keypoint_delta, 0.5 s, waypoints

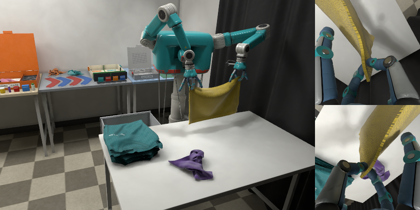R 234 478 1435, 13 98 -13, 33 -16 -93, 1, tips 0 -8 120, 75 0 122, 0 6 119, -83 0 119. L 580 448 1566, 2 100 -4, -43 5 90, 0, tips 0 6 120, 76 0 122, 0 -6 120, -83 0 119. Base. Camera 1615, 1 39 92, 100 -3 0

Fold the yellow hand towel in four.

R513499508481501493479503501t500517488m500475480r498500498 L507528510500500503497500501t500484489i500500500m500525480r498500499 B500500500
